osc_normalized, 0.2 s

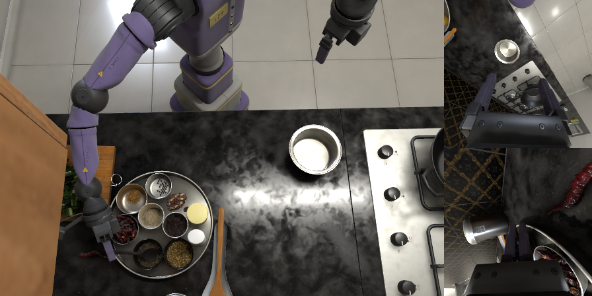R 281 -618 58, 75 -43 -49, -53 3 -84, 3. L 379 -5 416, 0 0 -100, 0 100 0, 68. Camera 522 -465 1084, -22 22 -95, 72 69 0

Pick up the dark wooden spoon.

[-0.001, -0.001, 0.017, -0.009, 0.019, 0.000, 0.83, 0.000, 0.000, 0.000, 0.000, 0.000, 0.000, -1.00]
